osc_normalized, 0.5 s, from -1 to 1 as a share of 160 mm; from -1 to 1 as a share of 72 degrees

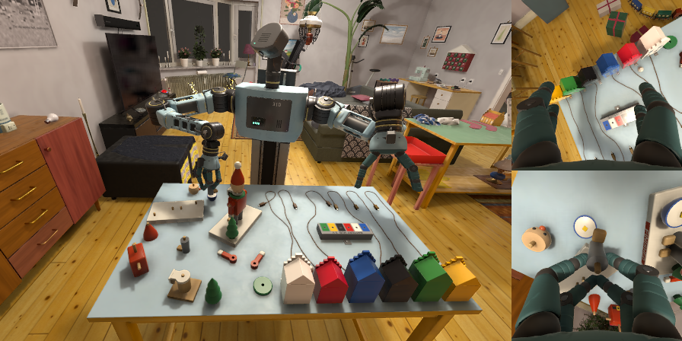R 400 -182 98, 18 -8 -98, 47 88 1, 18, tips 19 -17 129, 19 18 131, -19 5 130, -19 -5 130. L 550 384 303, 46 12 -88, -20 -95 -23, 112, tips 19 66 131, 19 -66 131, -19 -66 131, -19 66 131. Base. Camera 1108 142 607, -86 -16 -49, -21 98 5

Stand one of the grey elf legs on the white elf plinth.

[0.239, -0.198, 0.028, 0.012, 0.004, 0.434, 0.94, 0.000, 0.000, 0.000, 0.000, 0.000, 0.000, 0.000, 0.000, 0.000, 0.000, 0.000, 0.000, 0.000, 0.000, 0.000, 0.000, 0.000, 0.000, -1.00, 0.000, 0.000, 0.000, 0.000, 0.000, 0.000, 0.000, 0.000, 0.000, 0.000, 0.000, 0.000, 0.000, 0.000, 0.000]
